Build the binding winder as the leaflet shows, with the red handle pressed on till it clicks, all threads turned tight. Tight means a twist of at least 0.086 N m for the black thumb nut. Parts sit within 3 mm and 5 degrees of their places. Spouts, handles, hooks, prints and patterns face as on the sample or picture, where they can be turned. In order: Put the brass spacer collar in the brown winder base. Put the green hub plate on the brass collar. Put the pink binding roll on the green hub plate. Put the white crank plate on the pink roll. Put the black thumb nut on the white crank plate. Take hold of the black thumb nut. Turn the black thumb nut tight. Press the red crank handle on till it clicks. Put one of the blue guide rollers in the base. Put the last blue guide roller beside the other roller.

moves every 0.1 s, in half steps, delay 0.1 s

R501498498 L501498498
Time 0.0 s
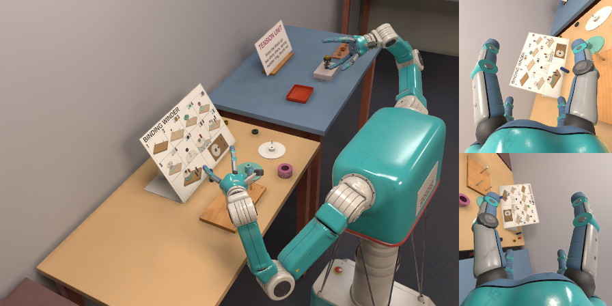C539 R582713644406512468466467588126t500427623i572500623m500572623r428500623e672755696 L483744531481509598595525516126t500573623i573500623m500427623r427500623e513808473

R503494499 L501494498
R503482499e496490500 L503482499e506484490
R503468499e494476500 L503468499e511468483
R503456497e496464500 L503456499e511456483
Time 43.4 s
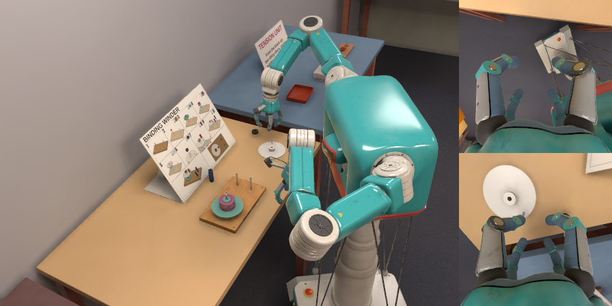C539 R521788644492600500490499599046t500470623i530500623m500530624r470500624e569714699 L530756508492600503464494593069t500541623i541500623m500459623r459500623e534717436

R504516469501464496500
R506516468501464496500
R506518468502464494500
R506518468500464494500
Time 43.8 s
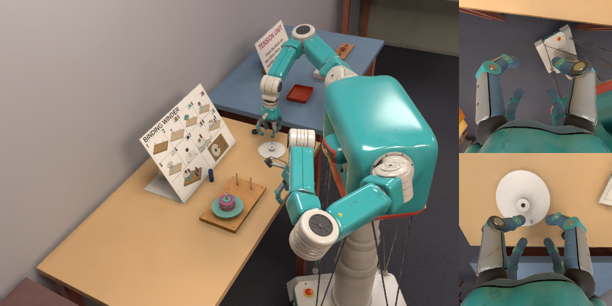C539 R522792637496600499463499593046t500470623i530500623m500530624r470500624e561722698 L530756508492600503464494593069t500541623i541500623m500459623r459500623e534717436

R504516469500466496500
R504514474501470496500
R504512480501476496500
R503506488501486498500
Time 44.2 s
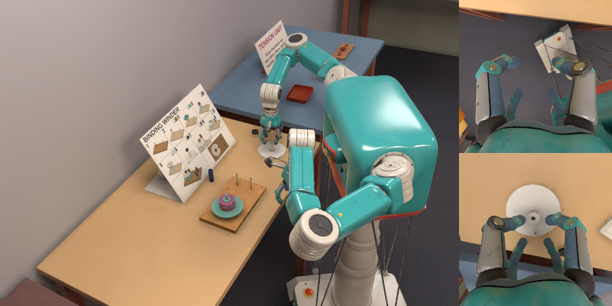C539 R523796631500600499441500581046t500470623i530500623m500530624r470500624e554730696 L530756508492600503464494593069t500541623i541500623m500459623r459500623e534717436

R501500496
hold
hold
R502516501t500505500i495500500m500494500r506500500
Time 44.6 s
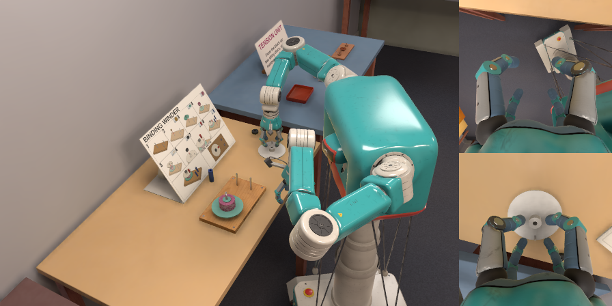C539 R523797630501600500436501577046t500470623i530500623m500530624r470500624e553732695 L530756508492600503464494593069t500541623i541500623m500459623r459500623e534717436

R503534499
R503538499t500505500i495500499m500494499r506500499
R502530501t500505500i494500499m500494499r507500499
R503518499t500505500i495500500m500494500r506500500
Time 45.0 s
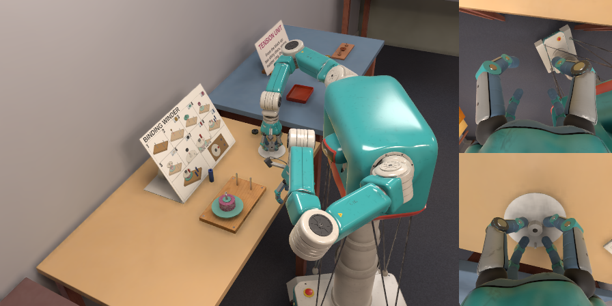C539 R524803629501600500436501577035t500476623i525500623m500524623r476500623e552735695 L530756508492600503464494593069t500541623i541500623m500459623r459500623e534717436

Rt500505500r505500500
Rt500505500i496500500m500495500r505500500
Rt500505500i495500500m500495500r506500500
Rt500505500i495500500m500494500r506500500
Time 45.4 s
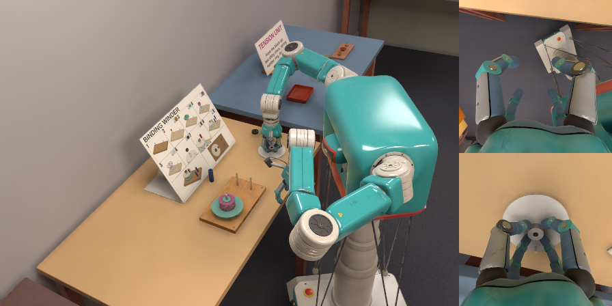C539 R524805629501600500436501577024t500482623i520500623m500519623r482500624e552737694 L530756508492600503464494593069t500541623i541500623m500459623r459500623e534717436

Rt500499500i495500500m500499500r500500499
Rt500505498i493500497m500492496r508500496
Rt500510494i486500492m500484491r516500491
Rt500513493i484500491m500482490r519500490
Rt500510495i487500493m500486493r515500493
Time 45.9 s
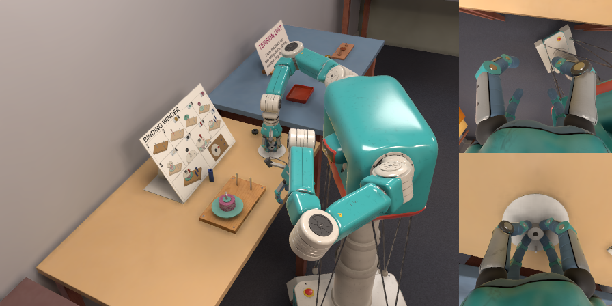C539 R524805629501600500436501577020t500483623i517500623m500517623r483500623e552737694 L530756508492600503464494593069t500541623i541500623m500459623r459500623e534717436

Rt500509496
hold
R502494501500502500500
R500474500500504500500
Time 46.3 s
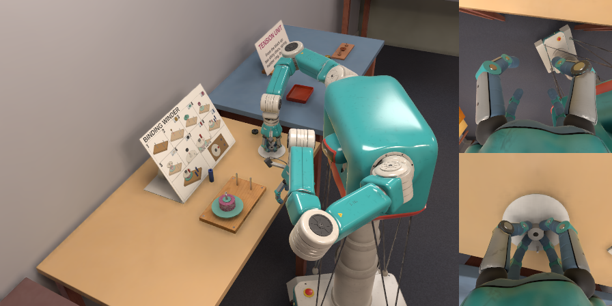C539 R524805629501600500436501577020t500484623i517500623m500517623r484500623e552737694 L530756508492600503464494593069t500541623i541500623m500459623r459500623e534717436

R498454495500506500500
R488440476500508500500
R478436452500512500500e446494472
R464448429500514500500t500510495i486500493m500485492e420512451
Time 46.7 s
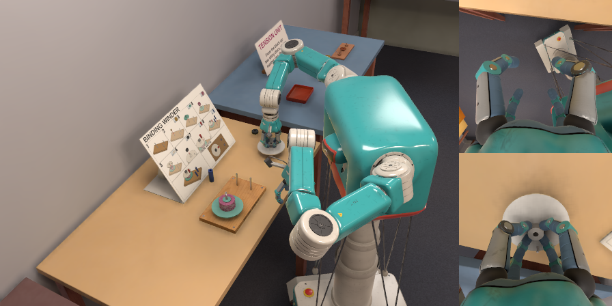C539 R523797627501600500440501580020t500483623i517500623m500517623r484500623e550734694 L530756508492600503464494593069t500541623i541500623m500459623r459500623e534717436

R456466416500514500500t500511494i484500492m500483491r517500491
R452474410500514500500t500513494i483500491m500481490r519500490
R452476410500514500500t500513493i482500490m500481489r520500489
R452474410500514500500t500511495i484500492m500483492r517500492
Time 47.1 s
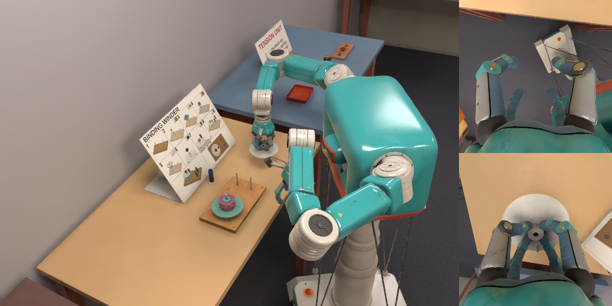C539 R514789611501600500448501586019t500484623i517500623m500516623r484500623e532738680 L530756508492600503464494593069t500541623i541500623m500459623r459500623e534717436

R454474411499514502500t500509496i487500494m500486493r514500493
R454474411499512502500
R452476410500512500500
R452476410500514500500
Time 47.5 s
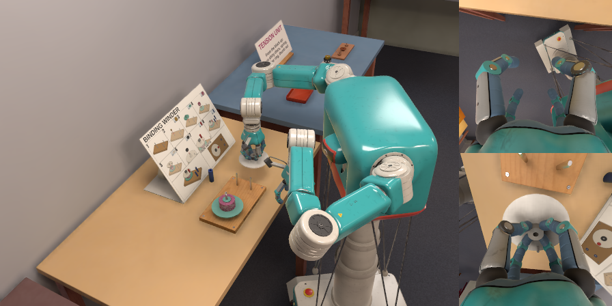C539 R503784591501600500457500590020t500484623i517500623m500517623r484500623e518740661 L530756508492600503464494593069t500541623i541500623m500459623r459500623e534717436

R454474411499514502500
R454474411499512502500t500510495i486500493e468460412
R454474411499512502500t500509496i487500494e473454405
R452472410499514502500t500510495i486500493
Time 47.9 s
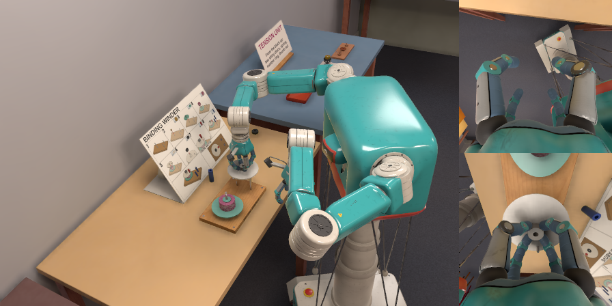C539 R493780572501600501466500594020t500484623i517500623m500517623r484500623e509735641 L530756508492600503464494593069t500541623i541500623m500459623r459500623e534717436

R454476411499514502500t500511494i485499492m500483491r517499491
R457482418499514502500t500513494i483499491m500481490r519499490
R463490431499512502500t500513493i482499490m500481489r519499489
R473508455500510500500
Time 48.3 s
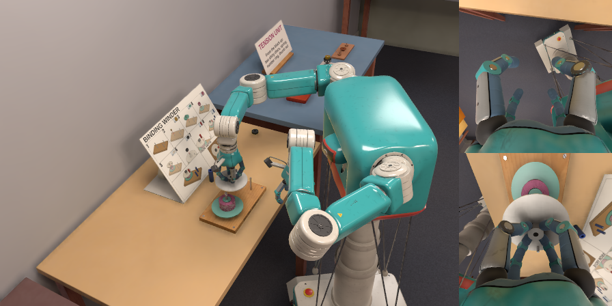C539 R483775552501600501476499597019t500484623i517500622m500516623r484500623e507729620 L530756508492600503464494593069t500541623i541500623m500459623r459500623e534717436

R485520477502506501500t500511494i485499492m500483491r517499491
R494516493499504502500t500509496i488499495m500487494r514499494
hold
R502498501i488499494r514499493
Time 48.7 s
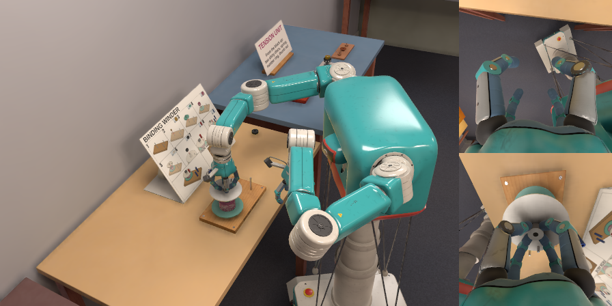C539 R479779546500600501481499598019t500484623i517500622m500516623r484500623e508729611 L530756508492600503464494593069t500541623i541500623m500459623r459500623e534717436

Ri487499494r514499493
hold
hold
R502498501501500498500
R502504501501502498500
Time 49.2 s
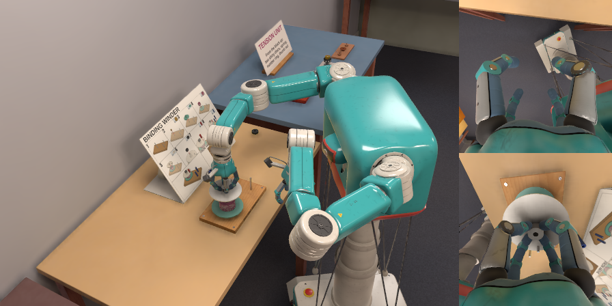C539 R478779546500600501482499598019t500484623i517500623m500516623r484500623e508730612 L530756508492600503464494593069t500541623i541500623m500459623r459500623e534717436

R502506501499504497500
R502508501499504497500
R502506501
R504508500
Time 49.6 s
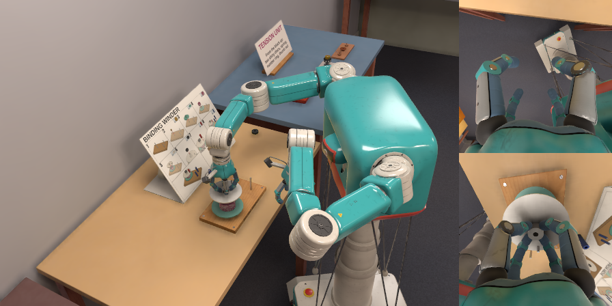C539 R478781546502600501484500599019t500484623i517500623m500516623r484500623e508731612 L530756508492600503464494593069t500541623i541500623m500459623r459500623e534717436

R502508501
R502508501
R502508501
R502508501
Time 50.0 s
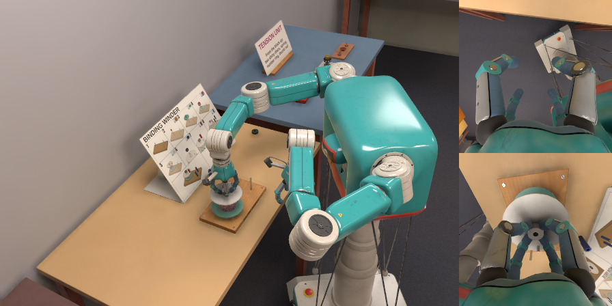C539 R479783546502600501484500599019t500484623i517500623m500516623r484500623e508732612 L530756508492600503464494593069t500541623i541500623m500459623r459500623e534717436

R502506501
R502506501
R502508501i488499494m499487494r514499493
R502512501t500511495i486499493m499485493r516499492
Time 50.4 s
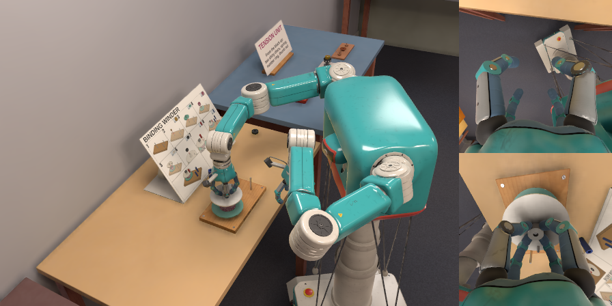C539 R479784546502600500484500599019t500484623i517500623m500516623r484500623e508733612 L530756508492600503464494593069t500541623i541500623m500459623r459500623e534717436

R502498501t500512494i484499492m499483491r518499490
Rt500510495i487499493m499486493r515499492
Ri487499493m499486493r515499492
Ri487499493m499486493r515499492
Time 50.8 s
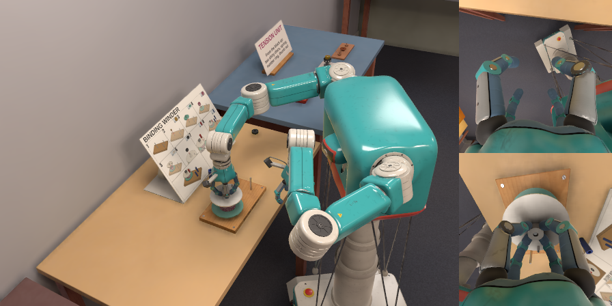C539 R479785546502600500484500599019t500484623i517500622m500516623r484500623e508733612 L530756508492600503464494593069t500541623i541500623m500459623r459500623e534717436

Ri487499494m499486493r515499492
Ri487499494m499486493r515499492
Ri488499495m499487494r514499493
Ri488499494m499487493r514499492
R503496499i488499494m499487494r514499493
R503498499i487499494m499487494r514499493
